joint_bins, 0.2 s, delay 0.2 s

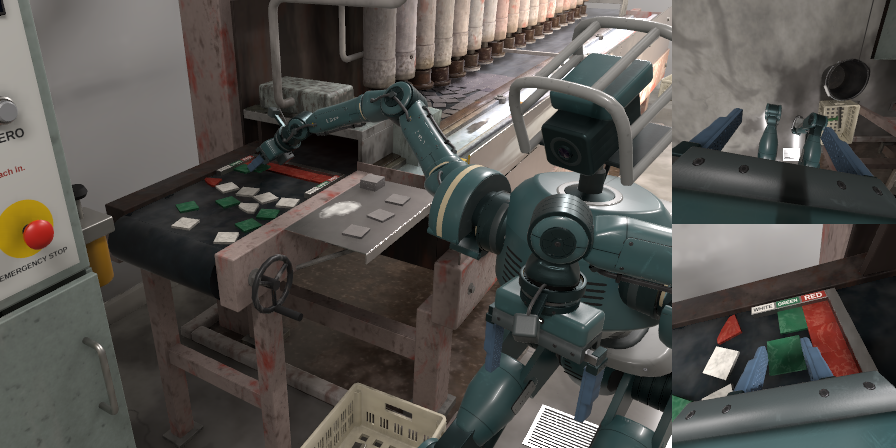R joints 40 128 -92 64 -47 19 6, 35 -920 839, 17 -75 -64, -97 -23 0, 46. L joints 129 36 -100 102 -57 97 -115, 395 132 930, 0 0 -100, 0 -100 0, 110. Torso joints 154. Base. Camera 955 395 1433, -61 -66 -44, -73 68 -2

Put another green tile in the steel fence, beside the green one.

135 117 125 114 128 131 122 96 128 128 128 128 128 128 128 255 128 128 128 128
